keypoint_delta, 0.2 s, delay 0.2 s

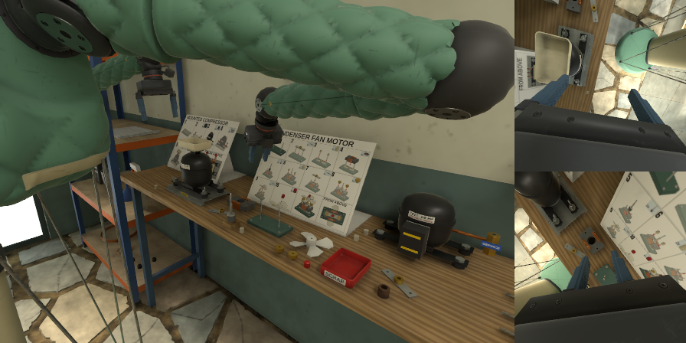R 3 254 921, -17 89 43, 93 0 36, 39. L -346 131 1039, 12 99 -12, -69 0 -73, 109. Base. Camera 459, 0 31 95, 100 0 0

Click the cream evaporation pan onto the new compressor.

done
